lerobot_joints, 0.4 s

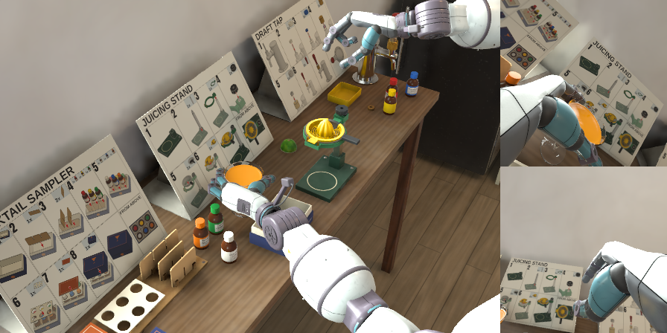R joints 42 73 -28 124 29 -50 83, 694 -351 343, 56 32 -77, 82 -35 45, 25, tips 21 26 153, 22 90 155, 8 55 93. L joints 51 24 -51 80 41 -16 83, 850 -57 107, 23 -93 -29, -97 -24 1, 112, tips 21 10 153, 34 -120 155, 9 -125 154. Torso joints 554. Base. Camera 423 1129 1163, 26 -74 -63, -95 -33 0
{"right_j1.pos": 41.6, "right_j2.pos": 72.5, "right_j3.pos": -28.0, "right_j4.pos": 124.2, "right_j5.pos": 29.3, "right_j6.pos": -50.1, "right_j7.pos": 82.5, "right_grip.pos": 21, "right_thumb_x.pos": 21.4, "right_thumb_y.pos": 26.4, "right_thumb_z.pos": 153.4, "right_index_x.pos": 22.4, "right_index_y.pos": 89.6, "right_index_z.pos": 155.1, "right_middle_x.pos": 8.4, "right_middle_y.pos": 54.5, "right_middle_z.pos": 92.9, "left_j1.pos": 50.7, "left_j2.pos": 24.3, "left_j3.pos": -51.2, "left_j4.pos": 79.7, "left_j5.pos": 41.2, "left_j6.pos": -15.6, "left_j7.pos": 83.4, "left_grip.pos": 94, "left_thumb_x.pos": 21.4, "left_thumb_y.pos": 10.0, "left_thumb_z.pos": 152.6, "left_index_x.pos": 33.7, "left_index_y.pos": -120.0, "left_index_z.pos": 154.7, "left_middle_x.pos": 8.9, "left_middle_y.pos": -124.5, "left_middle_z.pos": 154.4, "t1.pos": 554.0, "forward.pos": 0.0, "left.pos": 0.0, "turn_left.pos": 0.0}

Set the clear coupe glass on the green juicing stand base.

{"right_j1.pos": 41.6, "right_j2.pos": 72.5, "right_j3.pos": -28.0, "right_j4.pos": 124.3, "right_j5.pos": 29.3, "right_j6.pos": -50.2, "right_j7.pos": 82.6, "right_grip.pos": 21, "right_thumb_x.pos": 21.3, "right_thumb_y.pos": 26.5, "right_thumb_z.pos": 153.4, "right_index_x.pos": 21.9, "right_index_y.pos": 89.8, "right_index_z.pos": 155.1, "right_middle_x.pos": 8.4, "right_middle_y.pos": 54.6, "right_middle_z.pos": 93.1, "left_j1.pos": 50.8, "left_j2.pos": 24.4, "left_j3.pos": -51.4, "left_j4.pos": 79.6, "left_j5.pos": 41.5, "left_j6.pos": -15.5, "left_j7.pos": 83.4, "left_grip.pos": 87, "left_thumb_x.pos": 21.6, "left_thumb_y.pos": 10.3, "left_thumb_z.pos": 153.2, "left_index_x.pos": 34.0, "left_index_y.pos": -119.6, "left_index_z.pos": 155.1, "left_middle_x.pos": 8.8, "left_middle_y.pos": -106.4, "left_middle_z.pos": 154.4, "t1.pos": 553.9, "forward.pos": -0.1, "left.pos": 0.0, "turn_left.pos": 0.0}
